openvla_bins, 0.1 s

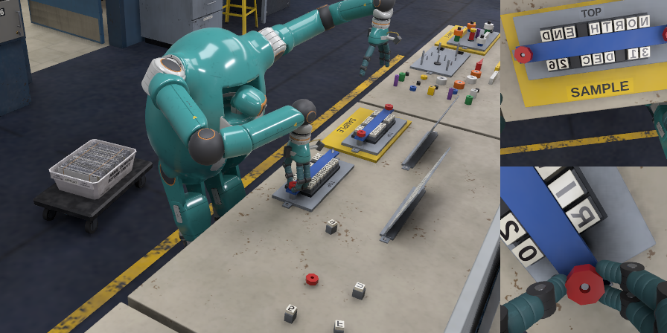R 130 52 1688, -7 86 51, 47 48 -74, 20, tips 0 -20 145, 12 18 146, -12 18 146. L 441 -354 2034, -4 86 50, -68 35 -65, 126, tips 0 75 145, 12 -74 147, -12 -74 147. Base. Camera 954, 4 -86 -51

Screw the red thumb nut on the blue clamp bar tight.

128 128 128 128 132 130 11 128 128 128 128 128 128 128 128 128 128 128 128 128 128 128 255 128 128 128 128 128 128 128 128 128 128 128 128
